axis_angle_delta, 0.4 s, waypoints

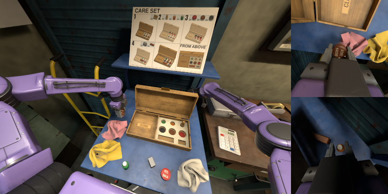R 725 -104 890, 30 61 -74, 90 -44 0, 33. L 445 268 926, 0 0 -100, -100 -3 0, 44. Base. Camera 130 22 1412, 69 20 -69, 27 -96 0

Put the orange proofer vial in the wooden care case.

right position: 0.2 0.3 -0.4; rotation: 0.18 -0.74 -0.64 0.2
left position: 0.0 0.0 0.0; gripper: 3.8
base: 0.0 0.0 0.0
